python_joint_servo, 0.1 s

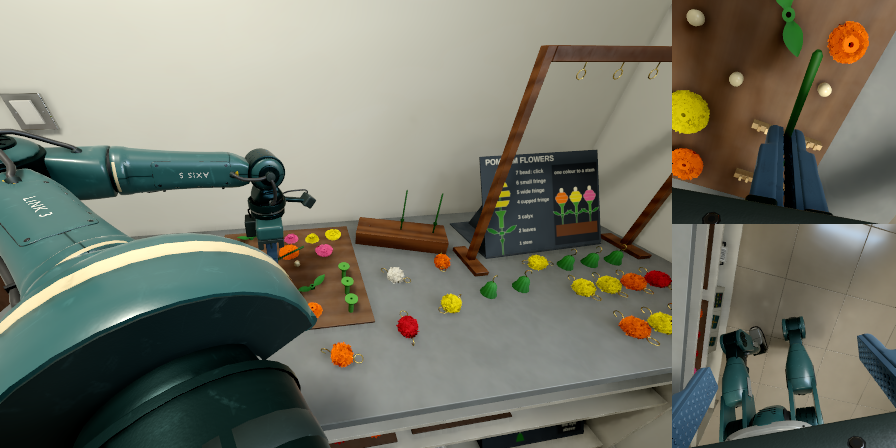R joints 144 35 -112 97 -47 97 -123, 388 -151 375, 0 0 -100, 0 -100 0, 110. L joints 65 120 -71 125 -82 84 -14, 213 500 131, -5 2 -100, -34 -94 0, 4. Torso joints 347. Base. Head 55 32. Camera 81 73 496, 49 69 -54, 82 -58 0
right.servo_j([2.507, 0.606, -1.947, 1.694, -0.812, 1.697, -2.153])
right.gripper.move(0.110)
left.servo_j([1.134, 2.093, -1.245, 2.174, -1.439, 1.458, -0.243])
left.gripper.move(0.004)
torso.move(0.347)
base.move(0.000, 0.000, 0.000)
head.move(0.955, 0.565)

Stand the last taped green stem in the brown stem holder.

left.servo_j([1.176, 2.042, -1.191, 2.085, -1.381, 1.410, -0.229])
left.gripper.move(0.002)
